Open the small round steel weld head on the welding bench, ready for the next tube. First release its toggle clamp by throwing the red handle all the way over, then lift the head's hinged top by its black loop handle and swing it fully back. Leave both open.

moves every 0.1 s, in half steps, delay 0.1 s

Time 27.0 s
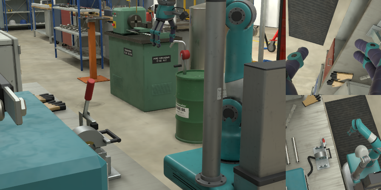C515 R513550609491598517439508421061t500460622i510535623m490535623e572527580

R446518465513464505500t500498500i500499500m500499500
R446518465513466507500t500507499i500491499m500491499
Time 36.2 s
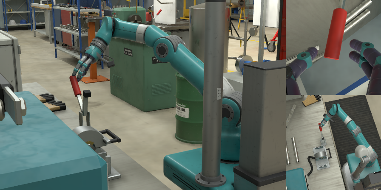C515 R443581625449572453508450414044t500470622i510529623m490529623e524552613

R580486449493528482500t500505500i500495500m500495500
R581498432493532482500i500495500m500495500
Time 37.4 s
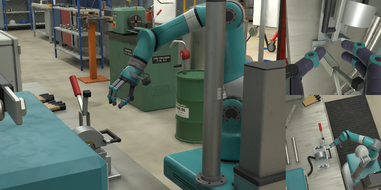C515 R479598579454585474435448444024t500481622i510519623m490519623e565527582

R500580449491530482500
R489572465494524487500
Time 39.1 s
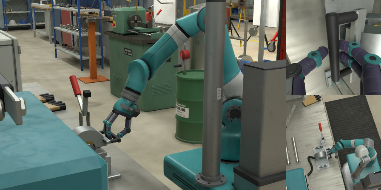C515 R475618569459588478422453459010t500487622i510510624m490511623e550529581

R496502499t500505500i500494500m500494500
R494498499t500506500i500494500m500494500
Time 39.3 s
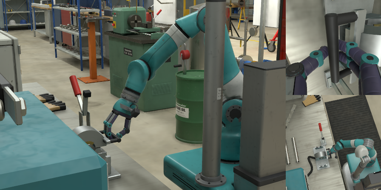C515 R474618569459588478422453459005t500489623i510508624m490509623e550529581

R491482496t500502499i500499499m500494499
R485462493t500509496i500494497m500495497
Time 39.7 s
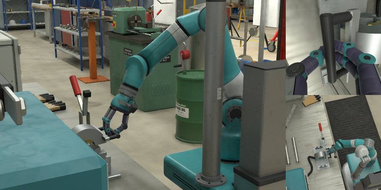C515 R472613568459588478422453459001t500488623i510504622m490503622e551529581

R456418477t500521487i500488493m500489493
R445418471t500516490i500488493m500489494
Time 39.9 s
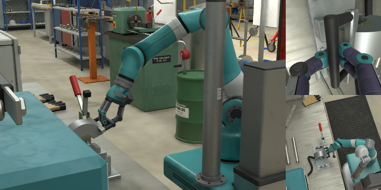C515 R467603566459588478422453459000t500497619i510499620m490500620e552529580

R434428464i500489494
R428434461m500490495
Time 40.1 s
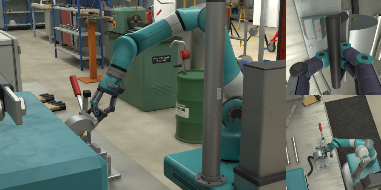C515 R461595562459589478422454459000t500497619i510499620m490500620e548530579

R423446458
R417458455
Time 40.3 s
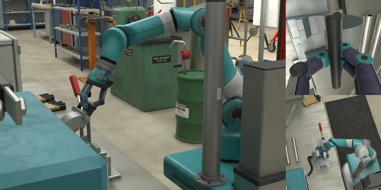C515 R453590558459589478421454459000t500497619i510499620m490500620e541533578

R416472453i500489494
R417486455t500515491
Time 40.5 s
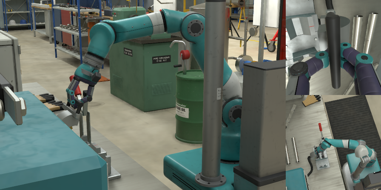C515 R446588555460589478421454459000t500497619i510499621m490500620e537535576

R430490462
R445496471
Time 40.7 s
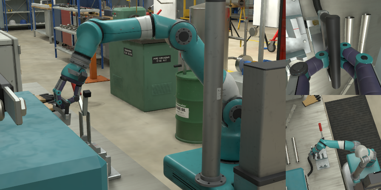C515 R436587549460589478421454459000t500497620i510499621m490500620e524543573

R462500478
R474500485
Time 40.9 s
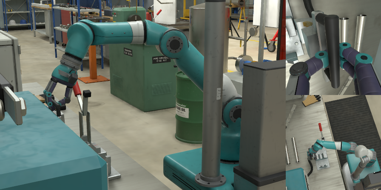C515 R432588547460589478421454459000t500496620i510499621m490499620e519548571

R482498490t500517490
R485498491i500489494
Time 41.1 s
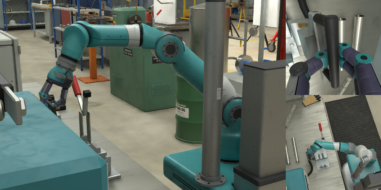C515 R429588546459589478421454459000t500496620i510499621m490499620e516550570

hold
R498496498m500491495
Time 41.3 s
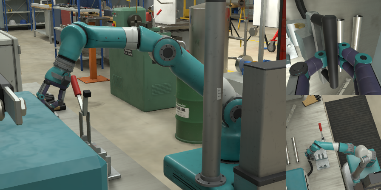C515 R429588545459588478422453459000t500495621i510498620m490498620e515552570

hold
hold
R500502500t500510495i500495497m500496498
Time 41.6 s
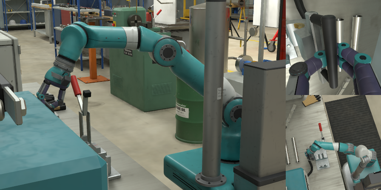C515 R429588545459588478422453459000t500495621i510497620m490498620e515552570

R504500501t500501500i500500501m500501500
R504498503t500499500i500502500m500502500
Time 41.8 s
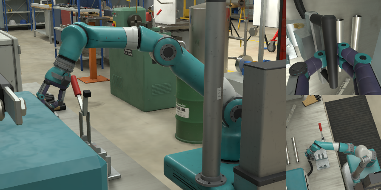C515 R429588545458588478422453459000t500494621i510498621m490499620e516551570

Rt500498500i500502500m500502500
Rt500497499i500503499m500503500
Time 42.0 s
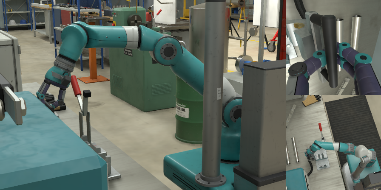C515 R429588545458588478422453459000t500492622i510500621m490500620e516551570

R504502501t500492500i500511501m500510501
Rt500482500i500519502m500519502
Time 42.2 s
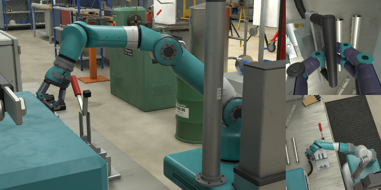C515 R429588545458588478422453459000t500489621i510503621m490503621e516551570

Rt500485500i500519502m500518502
Rt500493500
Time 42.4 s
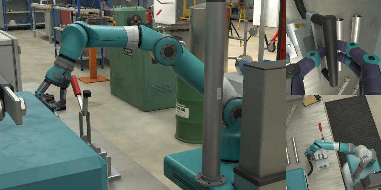C515 R429587545458588478422453459020t500481621i510515623m490515622e516551570

Rt500495502
Rt500495502i500503500m500503501
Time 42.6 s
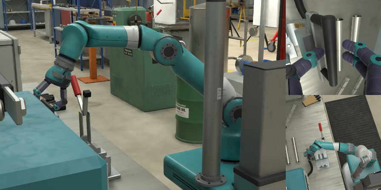C515 R429587545458588478422453459026t500481621i510521623m490521623e516551570

R502504500t500494502
R505498503t500493502i500501500
R509488506t500492502
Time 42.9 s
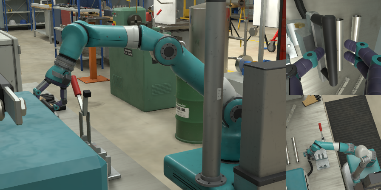C515 R429587545458588478422453459027t500480621i510521623m490522623e516551570

R515474509t500493502
R520460512t500495500i500504500m500504500
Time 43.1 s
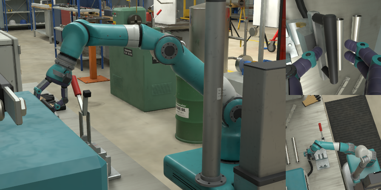C515 R430586546459588478422453459032t500476623i510522623m490522623e517550571

R528448514t500490499i500513500m500513500
R531440516t500484499i500520500m500520500
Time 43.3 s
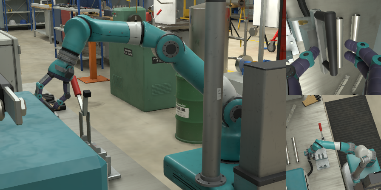C515 R432582547458588478422453459036t500472623i510523623m490523623e518548571

R529440516t500478499i500525500m500525499
R526446513t500474500i500527500m500526500
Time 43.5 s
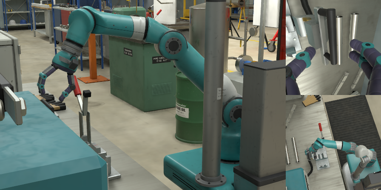C515 R436574549458588478422453459060t500462623i510536624m490536624e521546572

R520462510i500519500m500519500
R513480507t500490500i500513499m500513499
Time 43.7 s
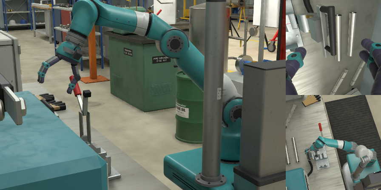C515 R438568550458588478422453459093t500445623i510553624m490553624e521545573

Rt500494499i500507499m500507499
hold
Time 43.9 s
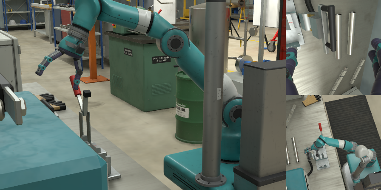C515 R439566551458588478422453459106t500439623i510560623m490560623e521545573

Ri500501500
R502502500
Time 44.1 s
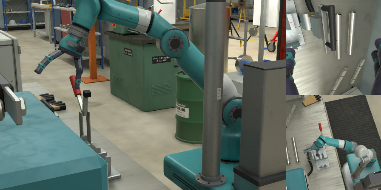C515 R439566551459588478422453459106t500437622i510563623m490562623e521545573

hold
hold
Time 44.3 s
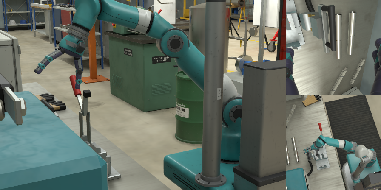C515 R439566551459588478422453459106t500436622i510563623m490563623e521545573

hold
hold
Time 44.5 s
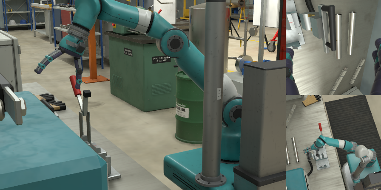C515 R439566551459588478422453459106t500436622i510563623m490563623e521545573

hold
hold
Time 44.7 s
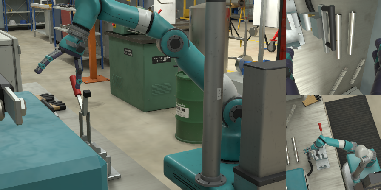C515 R439566551459588478422453459106t500436622i510563623m490563623e521545573

hold
hold
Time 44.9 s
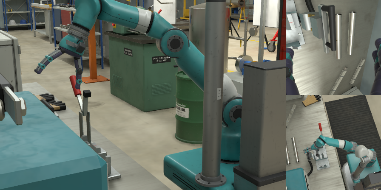C515 R439566551459588478422453459106t500436622i510563623m490563623e521545573

done
